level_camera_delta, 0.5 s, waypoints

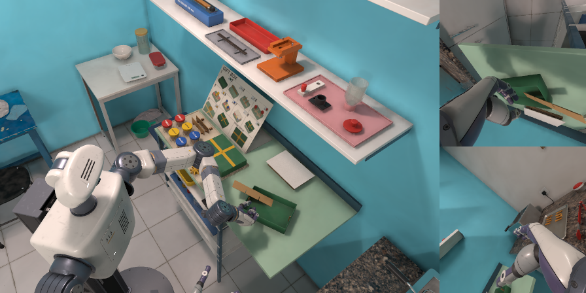R 14 979 345, 68 -3 74, 73 -8 -68, 96, tips 15 -12 123, 21 106 124, 4 106 125, -13 107 122, -28 104 102. L 138 1143 710, 53 25 81, -40 -77 49, 16, tips 15 -31 125, 24 -62 125, 7 -62 126, -10 -40 66, -21 -39 59. Camera 1248, 1 74 68, 100 -1 0

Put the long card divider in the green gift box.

R500500500 L474505543543531536499t500500500i500500500m500500500r500500500l501500499
